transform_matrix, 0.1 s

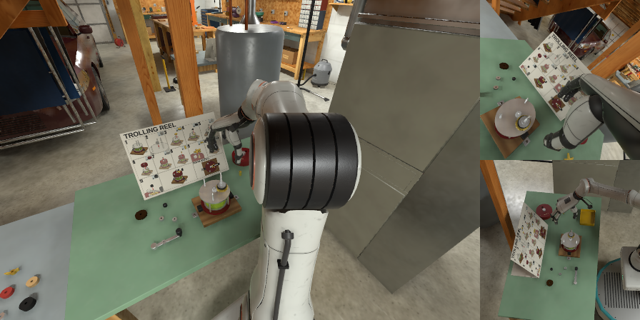R 575 -204 228, 1 1 -100, 95 30 1, 104, tips 21 5 177, 34 131 178, 9 131 178, -14 57 94, -31 56 84. Base. Camera 12 108 722, 64 -43 -63, -56 -83 0
matrix: -0.300 0.954 0.011 0.575 0.954 0.300 0.015 -0.204 0.011 0.015 -1.000 0.228; gripper: 0.104; thumb: 0.021 0.005 0.177; index: 0.034 0.131 0.178; middle: 0.009 0.131 0.178; ring: -0.014 0.057 0.094; little: -0.031 0.056 0.084
base: 0.000 0.000 0.000

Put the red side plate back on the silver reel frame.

matrix: -0.257 0.966 0.015 0.590 0.966 0.257 0.005 -0.221 0.002 0.016 -1.000 0.218; gripper: 0.084; thumb: 0.021 0.016 0.177; index: 0.034 0.120 0.178; middle: 0.009 0.119 0.178; ring: -0.014 0.057 0.093; little: -0.030 0.056 0.084
